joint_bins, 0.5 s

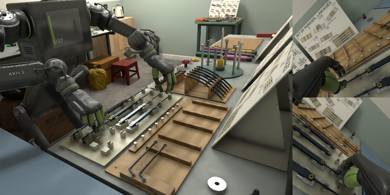R joints 54 62 -78 129 25 -70 73, 432 -209 27, 9 1 -100, 100 4 9, 0, tips 15 40 125, 24 54 125, 6 54 125, -10 42 56, -22 41 51. L joints 57 29 -66 108 25 -89 67, 524 87 66, 8 1 -100, -100 -5 -8, 14, tips 15 -32 124, 24 -62 126, 6 -61 125, -10 -40 66, -21 -39 59. Torso joints 367. Base. Camera 934 -618 420, -52 74 -43, 83 56 -6

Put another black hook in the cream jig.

128 128 128 128 128 127 128 9 126 114 132 129 135 130 128 136 130 128 128 128 127 128 128 128 128 128 128 128 128 128 37 128 128 128 128 128 128 128 128 128 128 128 128 128 128 128 128 128 128 128
